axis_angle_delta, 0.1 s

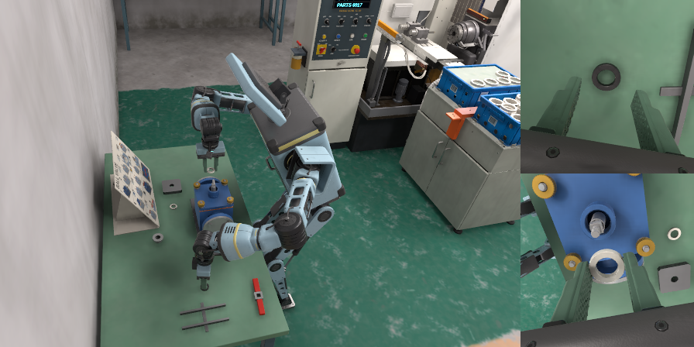R 403 63 285, -1 -1 -100, 100 -1 -1, 33. L 497 441 52, 1 -1 -100, 27 96 0, 51. Base. Camera 651 1382 1357, -26 -73 -63, -96 28 8

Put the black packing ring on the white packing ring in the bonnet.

right position: -0.8 2.3 1.0; rotation: 0.96 -0.28 0.06 0.2; gripper: 0.0
base: 0.0 0.0 0.0
